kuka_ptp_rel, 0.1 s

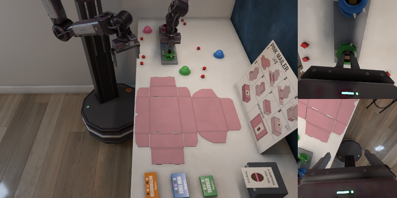R joints 3 -2 -36 110 -1 -113 37, 375 2 985, 0 0 -100, 0 -100 0, 110. L joints 46 75 -93 113 -50 -26 88, 286 323 849, 0 0 -100, 50 86 0, 17. Torso joints 868. Base. Camera 1190 -345 1698, -57 33 -75, 51 86 -1

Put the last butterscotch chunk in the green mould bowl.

L: PTP_REL {A1 -0.07, A2 0.02, A3 0.04, A4 0.05, A5 -0.11, A6 0.12, A7 0.50}
L: GRIP(20.2)
